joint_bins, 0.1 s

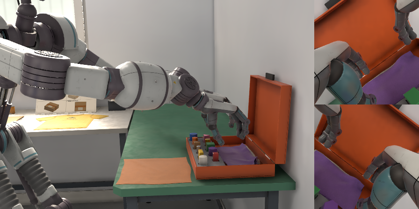R joints 102 21 -94 81 42 -36 48, 880 127 124, 23 16 -96, 78 56 28, 52, tips 21 22 153, 30 94 155, 6 94 154. L joints 59 43 -38 107 12 -75 56, 811 281 124, 27 6 -96, -93 -25 -27, 52, tips 21 -22 153, 30 -94 155, 6 -94 154. Torso joints 468. Camera 1138 -1027 461, -42 89 -18, 91 42 -4

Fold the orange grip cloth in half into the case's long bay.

132 134 124 137 132 123 129 111 128 128 128 128 128 128 128 128 128 128 127 126 134 130 118 130 112 128 128 128 128 128 128 128 128 128 128
